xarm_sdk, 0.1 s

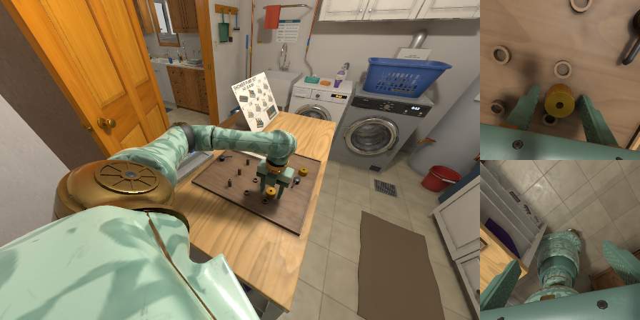R 432 -115 260, 0 0 -100, 0 -100 0, 110. L 442 318 28, 0 1 -100, 43 -90 -1, 54. Base. Head 55 39. Camera 129 70 490, 45 63 -63, 82 -57 0
right.set_servo_cartesian([432.0, -115.0, 260.4, 179.9, -0.1, 0.0])
right.set_gripper_position(850)
left.set_servo_cartesian([442.1, 318.5, 27.6, -179.5, -0.2, 25.3])
left.set_gripper_position(414)
base.move(0.0, 0.0, 0.0)
head.move(54.9, 39.2)

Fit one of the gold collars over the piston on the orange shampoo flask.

right.set_servo_cartesian([432.2, -114.8, 260.3, 179.9, -0.1, 0.0])
left.set_servo_cartesian([441.9, 319.2, 27.6, -179.8, -0.4, 25.3])
left.set_gripper_position(248)
base.move(0.0, 0.1, 0.0)
